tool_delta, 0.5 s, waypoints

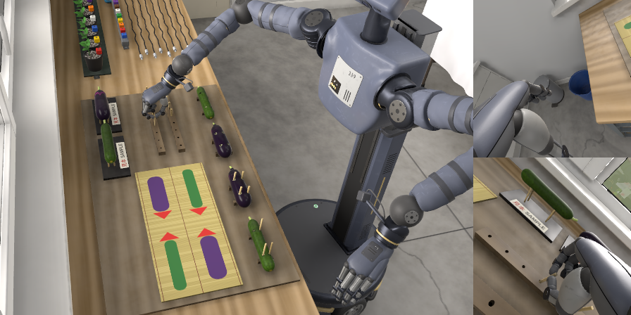R -223 1228 1476, -7 99 -9, -88 -11 -47, 0, tips 17 37 106, 19 53 108, 7 44 71, -10 41 63, -21 40 57. L 347 1070 713, 0 100 0, 76 0 65, 96, tips 15 12 123, 21 -106 124, 4 -106 125, -13 -107 122, -28 -104 102. Base. Camera 2042, 4 69 72, 100 -6 0

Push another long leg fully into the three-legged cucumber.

R504500475500500497500t500502499i500498499m500500499r500500500l500500500 L500500500 B500500500
